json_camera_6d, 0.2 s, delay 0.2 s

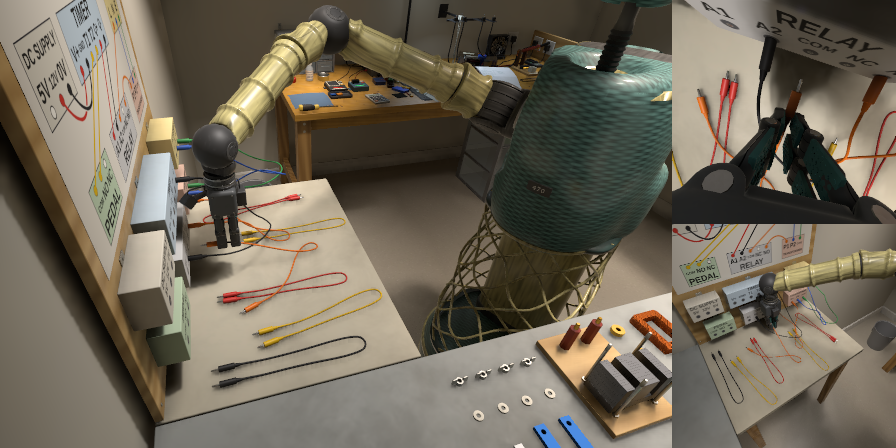R -249 32 911, -5 80 60, -28 -59 76, 10. Base. Camera 676, 3 -80 -61
{"arm": {"position": [-0.249, 0.032, 0.911], "rotation": [-0.957, 0.131, -0.258, -0.285, -0.588, 0.757], "gripper": 0.010}, "base": [0.000, 0.000, 0.000]}

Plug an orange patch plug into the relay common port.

{"arm": {"position": [-0.257, 0.033, 0.909], "rotation": [-0.957, 0.131, -0.258, -0.285, -0.588, 0.757], "gripper": 0.000}, "base": [0.000, 0.000, 0.000]}
